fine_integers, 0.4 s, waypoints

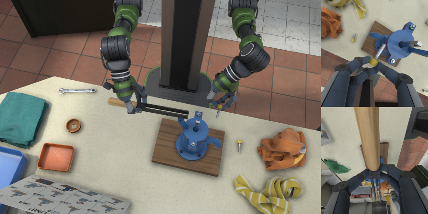R 549 -91 306, 3 38 -93, -100 5 -1, 16, tips 0 -17 145, 12 16 146, -12 16 146. L 473 186 265, 21 -1 -98, 34 -94 9, 0, tips 0 10 144, 12 -16 147, -12 3 142. Camera 1038 64 1277, -45 -8 -89, -18 98 1
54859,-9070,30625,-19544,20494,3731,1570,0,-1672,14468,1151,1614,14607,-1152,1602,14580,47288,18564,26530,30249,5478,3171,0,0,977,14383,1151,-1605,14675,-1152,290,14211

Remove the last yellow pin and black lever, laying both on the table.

53753,-14141,24874,-16027,23203,3107,95,0,569,13442,1152,-549,13620,-1152,-646,13522,46293,28941,23430,30378,5625,2872,0,0,-1114,13285,1151,996,13475,-1152,1197,13706
